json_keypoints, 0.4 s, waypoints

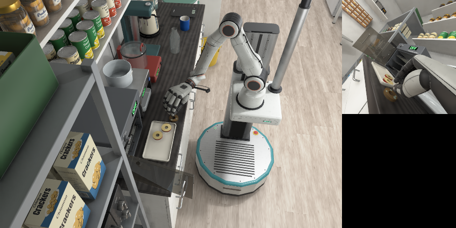R 243 -452 950, 62 -34 -70, 61 -35 71, 3, tips 21 54 177, 29 79 178, 6 79 178, -17 79 173, -39 82 155. Camera 1243 -240 2177, -62 -14 -77, -17 98 -4
{"arm": {"points": [168.2, -410.8, 1034.8, 236.0, -447.8, 942.2, 250.1, -455.9, 958.6], "thumb": [21.5, 54.3, 176.8], "index": [29.4, 78.7, 178.4], "middle": [6.1, 78.9, 178.2], "ring": [-17.5, 79.4, 173.0], "little": [-39.1, 82.3, 154.9]}}

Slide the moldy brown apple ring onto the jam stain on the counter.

{"arm": {"points": [169.0, -411.8, 1033.9, 236.3, -448.3, 940.8, 250.2, -456.2, 956.8], "thumb": [21.6, 54.6, 176.8], "index": [29.4, 77.9, 177.5], "middle": [6.1, 79.0, 178.0], "ring": [-18.4, 80.1, 173.2]}}
